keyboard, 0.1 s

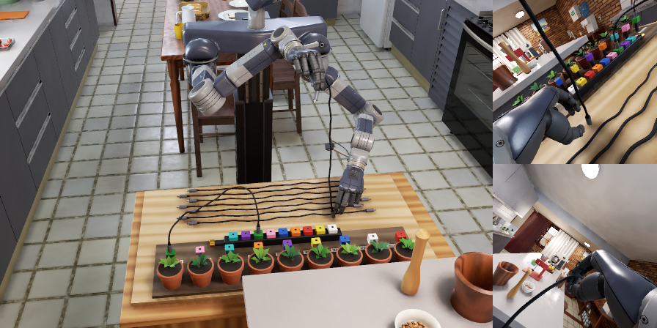R 182 589 1228, 20 65 -74, 17 -76 -62, 0, tips 16 38 125, 24 50 124, 7 55 126, -10 41 58, -22 41 52. L 291 1059 1287, -22 95 -22, 24 27 93, 26, tips 15 -26 125, 24 -67 125, 6 -67 125, -10 -41 65, -22 -40 59. Base. Camera 1125, -1 56 83, 100 2 0

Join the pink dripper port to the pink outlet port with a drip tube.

L> a2 f1 x1 thumb 0 -1 0
